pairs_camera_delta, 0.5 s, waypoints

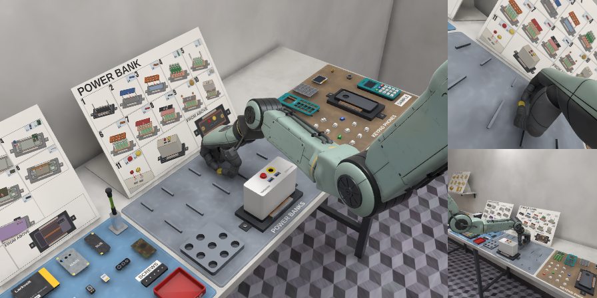R -9 59 1251, 3 77 63, -73 -41 54, 4, tips 22 38 129, 24 70 131, 8 52 89, -14 48 80. Base. Camera 1665, -3 -77 -64

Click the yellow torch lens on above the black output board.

position x=+1 y=-8 z=-6 rotation rx=+0.1 ry=-0.4 rz=-0.3 grip=-4 thumb thumb_x=+0 thumb_y=+10 thumb_z=-4 index index_x=+1 index_y=-8 index_z=-4 middle middle_x=+0 middle_y=+0 middle_z=-7 ring ring_x=+0 ring_y=+0 ring_z=-7 | base forward=+0 left=+0 turn_left=+0.0
